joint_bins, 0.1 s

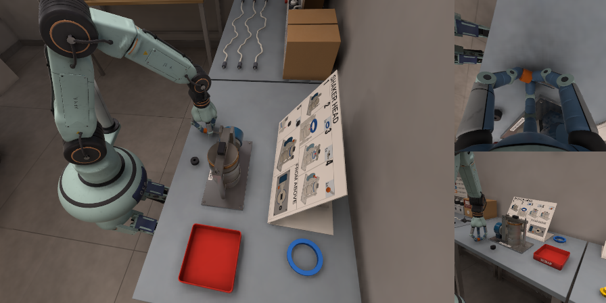R joints -27 10 122 -6 39 38, 325 176 17, -2 1 -100, 99 -11 -2, 14, tips 0 -23 146, 10 6 142, -9 6 143. Torso joints 181. Camera 506 -439 731, -11 58 -81, 99 6 -9

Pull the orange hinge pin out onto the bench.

128 128 128 128 128 128 14 128 128 128 140 134 139 116 134 139 128
